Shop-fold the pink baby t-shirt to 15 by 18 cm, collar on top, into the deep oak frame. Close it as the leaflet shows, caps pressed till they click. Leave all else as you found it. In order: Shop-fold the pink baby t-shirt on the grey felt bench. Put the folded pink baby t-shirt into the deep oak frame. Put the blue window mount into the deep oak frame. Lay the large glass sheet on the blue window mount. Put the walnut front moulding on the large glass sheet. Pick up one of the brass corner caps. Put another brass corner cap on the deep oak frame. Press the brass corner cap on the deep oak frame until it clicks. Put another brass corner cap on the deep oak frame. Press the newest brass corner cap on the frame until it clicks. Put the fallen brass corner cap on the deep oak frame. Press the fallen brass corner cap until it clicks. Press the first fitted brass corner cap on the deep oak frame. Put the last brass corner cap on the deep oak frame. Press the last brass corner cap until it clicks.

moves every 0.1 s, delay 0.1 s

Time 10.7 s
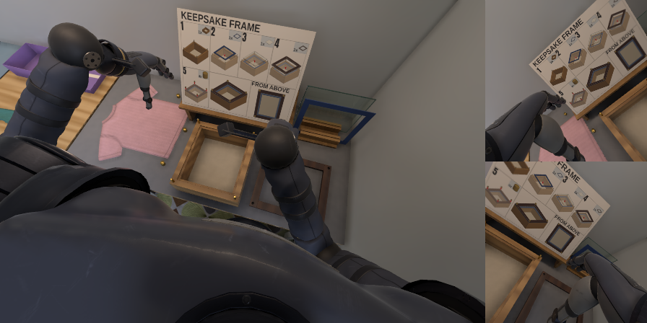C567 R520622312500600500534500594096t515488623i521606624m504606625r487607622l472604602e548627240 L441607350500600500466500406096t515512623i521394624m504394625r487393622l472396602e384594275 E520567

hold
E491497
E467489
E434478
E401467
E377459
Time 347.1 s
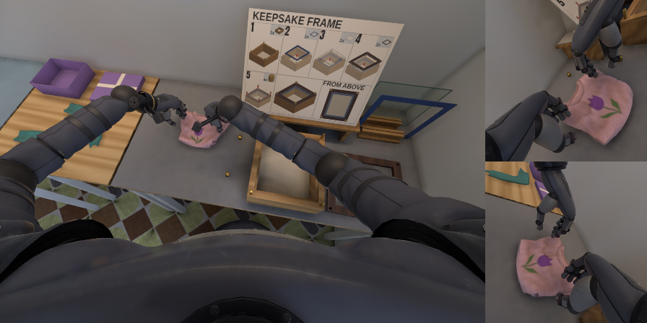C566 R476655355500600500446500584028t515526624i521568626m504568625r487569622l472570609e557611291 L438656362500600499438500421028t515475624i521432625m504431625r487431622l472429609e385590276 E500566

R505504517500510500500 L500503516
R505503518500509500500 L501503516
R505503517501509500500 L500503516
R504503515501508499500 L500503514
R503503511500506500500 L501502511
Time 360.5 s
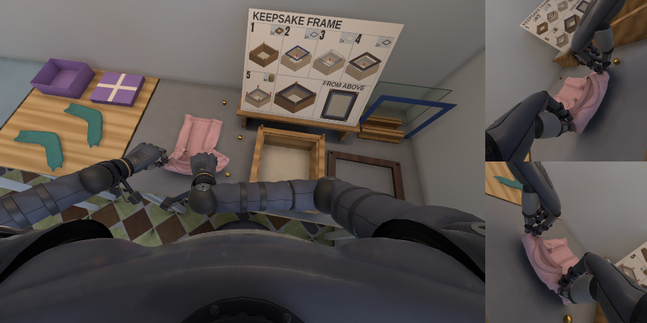C566 R468657309505596526468477592000t515537626i522550626m505552626r487547621l472549609e555620277 L430657316505596526439523424000t516459626i522443627m504445627r487453622l473451609e367576234 E500566

R497514486502500499500 L498514486502500500500
R497513486502500499500 L498513486502500500500
R498511488 L498512488
R499510490501500500500 L498510490501500500500
R499506494e499500499 L499506494
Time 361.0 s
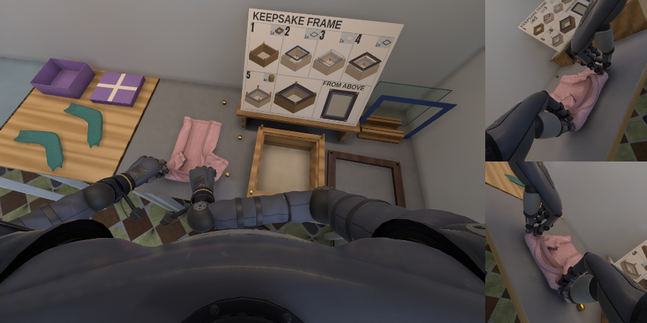C566 R467665302506595529468474591000t515537626i522550626m505552626r487547621l472549609e553623272 L429664309505596529439526425000t515459626i522443627m504445627r487453622l473451609e370582224 E500566

R500504496 L499504496
R500502498 L499503498
hold
hold
hold
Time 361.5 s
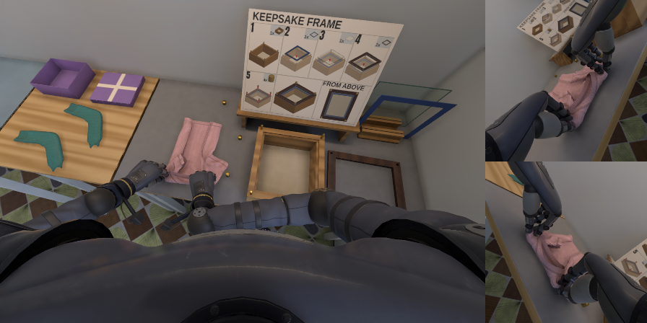C566 R466667300506595530468473591000t515537626i522550626m505552626r487547621l472549609e552623271 L428667307505595530439527425000t516459626i522443627m504445627r487453622l473451609e371583222 E500566

Rt501517494i498493497m500497498r500503501l499503501 L500500500t501483495i499509497m500504497r500497500l499497501
R500499501499500500500t500500498i499509501m499511500r500512502l497514502 L500500500499500500500t500502499i500495499m500491499r499483502l496486503
R500499501497500501500t500480499i500527501m499526500r498528502l498529502 L501499501498500500500t499523500i500481500m500478499r498468501l497472502
R500499501496500501500t500474500i500531501m500529500r500534500l500531500 L501498501497500500500t500532499i500471499m500475499r500468500l501467499
R500498501496500501500t500474499i499525498m500521499r501524499 L501498502496500501500t500531498i499476499m500481499r501479498
R500498501496500501500t500487499i499514498m500510499l502508498 L501498501495500501500t500516498i499489498m500489499r502491498
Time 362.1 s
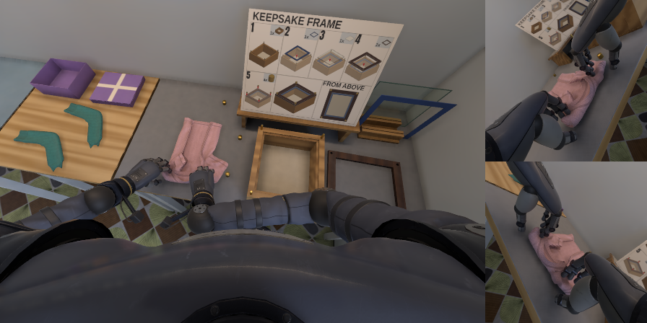C566 R466666300505596526469477592044t515518626i522576627m504579626r486578623l470579612e553623271 L429666307505596527439524424045t515481626i522421627m504422626r486421623l470420611e370581224 E500566

R500498502496500501500r501504499l502505498 L500497501495500501500r501496499l501496499
R500498501496500500500i500502499 L500498501495500501500t500501500i500501500m500498500
R500498501495500500500 L500498501496500501500r500499500
R500498501495500501500 L500498501496500501500
R501498501496500501500l500501500 L500498501495500500500
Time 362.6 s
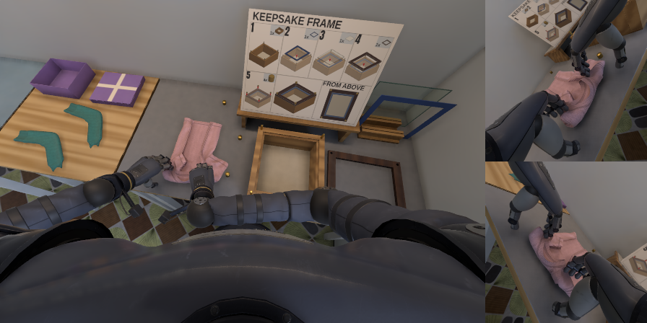C566 R466665300503598518469484594060t515509624i521584625m504584625r488585622l472586609e553623272 L429665307503598518439516423061t515491624i521416625m504415625r487415622l472413609e367577231 E500566

R501498501496500501500 L500498501495500500500
R500498501495500501500 L501498501496500501500
R499498501495500501500 L501498501496500501500
R500498501496500501500 L500498501496500501500
L500498500497500501500
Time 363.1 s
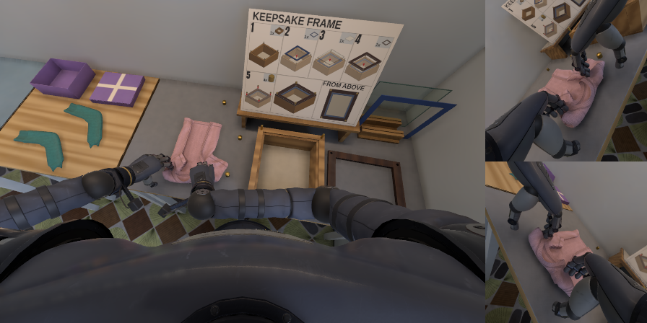C566 R466664300502600509469492595060t515509624i521584625m504584625r488585622l472587609e554623273 L429664307502599510439509421061t515491624i521416626m504415625r487415622l472413609e366574237 E500566

R500499501498500500500 L500499500498500500500
hold
R500500500 L500500500499500500500
hold
hold
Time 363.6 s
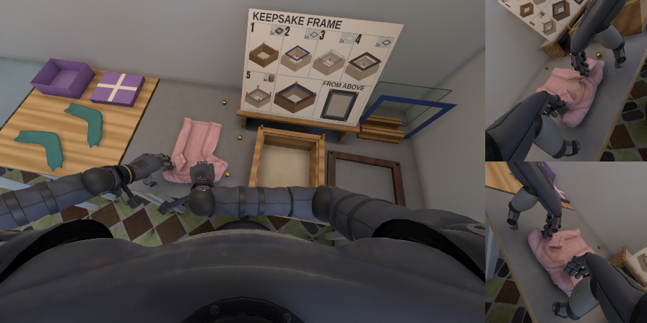C566 R466664301501600507469494595060t515509624i521584625m504584625r488585622l472587609e554622273 L429664307501600507439506421061t515491624i521416626m504415625r487415622l472413609e366572239 E500566

hold
R500500501499499500500 L500499502500501500500
R500499504499498500500 L500499504499502500500
R500499507498497501500 L501499506498503501500
R500499508497497501500 L502500507497503501500
R500499510497496500500 L502500508497504501500
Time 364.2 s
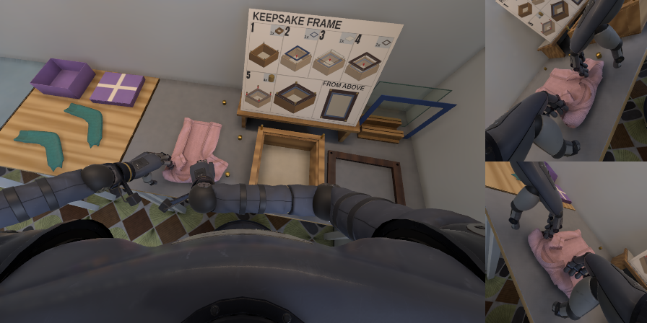C566 R466664302501600505467495594060t515509624i521584625m504584625r488585622l472587609e555622274 L429664309501600505437505423061t515491624i521416626m504415625r487415622l472413609e366572242 E500566

R500500510497496500500e503494511 L501499509497504500500
R500503508497497501500 L501502508497503500500e501500513
R501507505498498500500 L501507505498502500500
R500508500 L500508499
R498506494 L499506493
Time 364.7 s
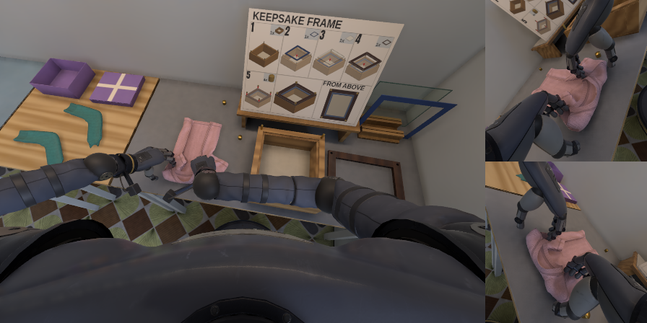C567 R466665306500600500461500592060t515509624i521584625m504584625r488585622l472587609e557620278 L429665312500600500432500427061t515491624i521416626m504415625r487415622l472413609e366573248 E500566

R497503488 L498503488
R498501486 L498501486
R498500485 L497501485
R498501485 L497500486
R497501485 L498500485
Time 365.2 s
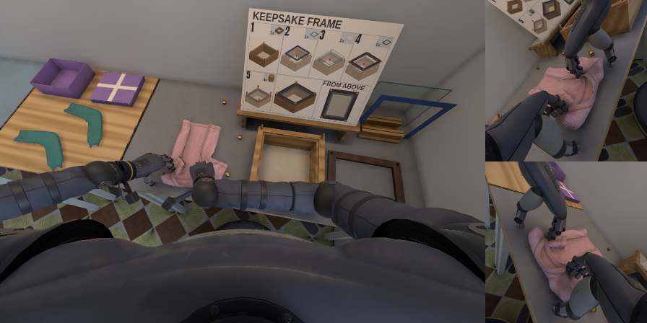C566 R465667301500600500461500592060t515509624i521584625m504585625r488585622l472587609e556622275 L428667307500600500432500427061t515491624i521416626m504415625r487415622l472413609e366571245 E500566

R497500485 L498501485
R498500485 L498501485
R498501486e498501497 L498501486
R498500491 L498500491
hold
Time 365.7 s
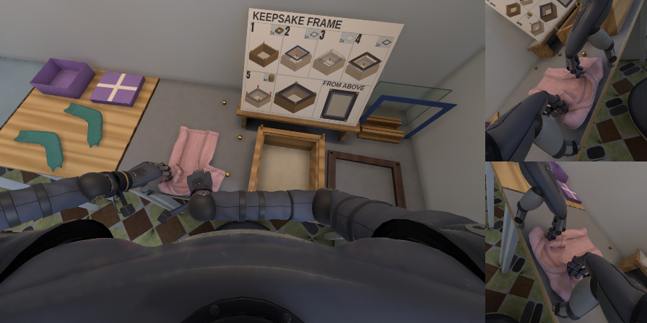C566 R463667293500600500461500592060t515509624i521584625m504585625r488585622l472587609e554623272 L427667299500600500432500427061t515491624i521416626m504415625r487415622l472413609e364568241 E500566

hold
hold
hold
R500500497 L500500497m500501500
R500500494 L499500494
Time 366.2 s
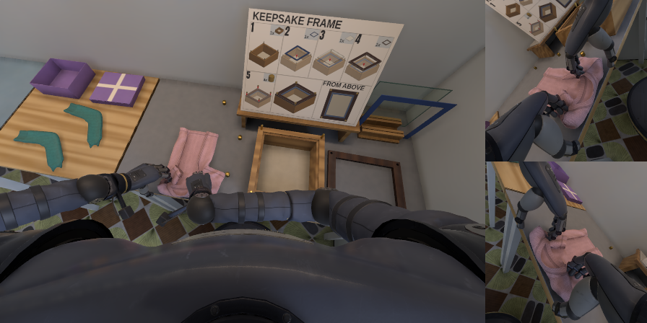C566 R463667292500600500461500592060t515509624i521584625m504585625r488585622l472587609e554623272 L427667298500600500432500427061t515491624i521416626m504415625r487415622l472413609e364567241 E500566

R499500490 L498501490
R498500487 L498501487
R497500485 L498500485
R497500485 L497500484
R498501486 L498500486
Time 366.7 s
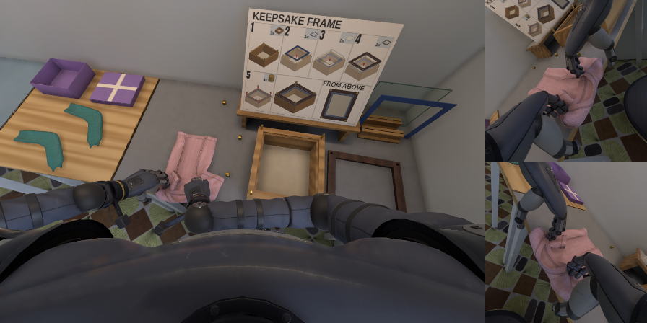C566 R462667286500600500461500592060t515509624i521584625m504585625r488585622l472587609e553624269 L426667292500600500432500427060t515491624i521416626m504416625r487415622l472413609e364565239 E500566

R498501489 L499500489
R498500493 L499500492
R499500495 L499501495m501500499
L499500497
L499500499
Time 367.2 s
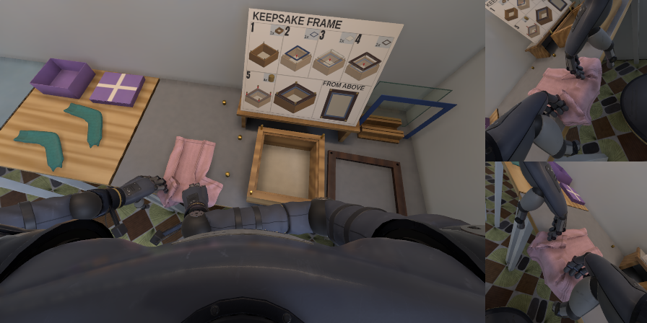C566 R461667281500600500461500592060t515509624i521584625m504585625r488585622l472587609e552625266 L425667287500600500432500427060t515491624i521416626m504416625r487415622l472413609e363563236 E500566

hold
Lm500500501
hold
Lm499500501
hold
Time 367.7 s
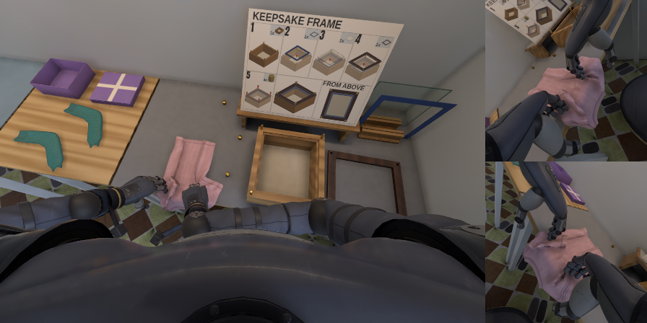C566 R461667281500600500461500592060t515509624i521584625m504585625r488585622l472587609e552625266 L425667287500600500432500427060t515491624i521416626m505416625r487415622l472413609e363562236 E500566

hold
hold
hold
hold
hold
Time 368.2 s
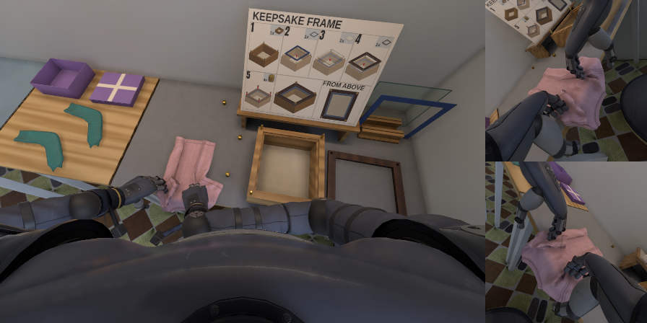C566 R461667281500600500461500592060t515509624i521584625m504585625r488585622l472587609e552625266 L425667287500600500432500427060t515491624i521416626m504416625r487415622l472413609e363562236 E500566

hold
hold
hold
hold
hold
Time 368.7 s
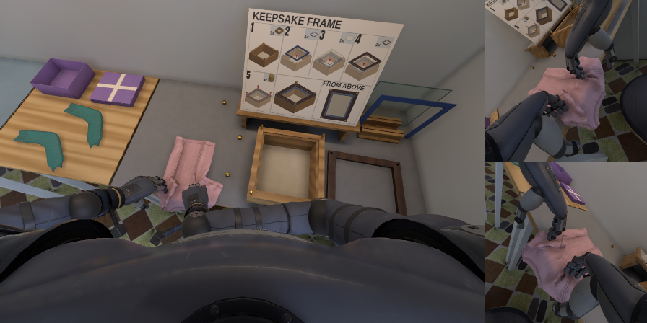C566 R461667281500600500461500592060t515509624i521584625m504585625r488585622l472587609e552625266 L425667287500600500432500427060t515491624i521416626m504416625r487415622l472413609e363562236 E500566

hold
hold
hold
hold
R501501502 L501501502
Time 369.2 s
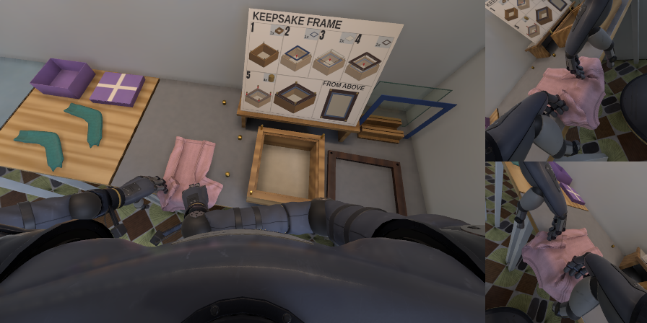C566 R461667281500600500461500592060t515509624i521584625m504585625r488585622l472587609e552625266 L425667287500600500432500427060t515491624i521416626m504416625r487415622l472413609e363562236 E500566

R501502505 L501502505m500500499
R502502509 L502501509
R502501511 L502500511
R502500513e503497509 L502500513
R503500515 L503501514m500499501
